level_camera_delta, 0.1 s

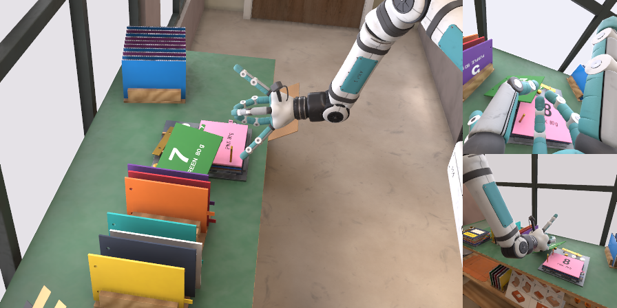R 69 874 1311, -96 24 15, 26 51 82, 19, tips 0 -17 147, 113 -37 129, 10 14 147, -10 14 147, -113 -36 129. Base. Camera 1076, 4 61 79, 100 -6 0

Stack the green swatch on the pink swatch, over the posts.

R491531479477519514501t500500499i500501500m500500500r500500500l500500500 B500500500
